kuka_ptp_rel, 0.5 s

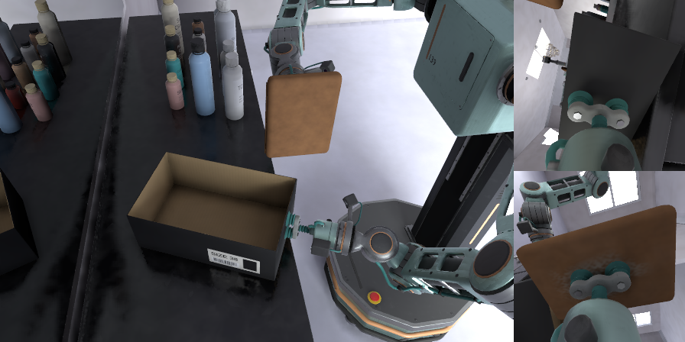R joints 81 31 88 108 -1 -13 -10, 493 90 1090, 0 100 -1, 1 1 100, 0. L joints 83 53 30 116 -72 23 -29, 545 238 913, 91 -41 -4, -4 2 -100, 40. Torso joints 673. Camera 674 704 1610, -10 -67 -74, -99 14 0

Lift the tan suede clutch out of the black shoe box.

R: PTP_REL {A1 0.65, A2 -4.61, A3 -0.43, A4 -2.22, A5 1.17, A6 2.63, A7 0.27}
L: PTP_REL {A1 0.97, A2 9.24, A3 -0.64, A4 2.18, A5 4.56, A6 -10.71, A7 1.95}
SET_torso({t1 -1.2})
